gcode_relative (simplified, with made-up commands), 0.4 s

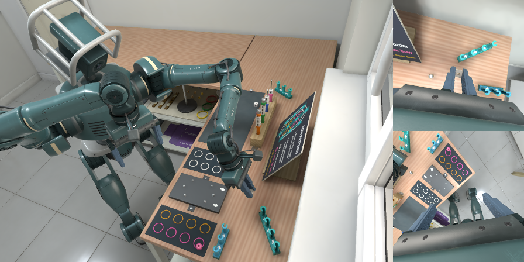R 416 -17 1100, 0 0 -100, 0 -100 0, 110. L 594 219 869, 41 18 -90, 46 -89 3, 16. Base. Camera 955 -133 1638, -63 35 -69, 59 80 -13

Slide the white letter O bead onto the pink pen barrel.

T2 G91 G1 X-55.9 Y69.7 Z35.7 A-0.2 B-1.4 C0.7 S0.0
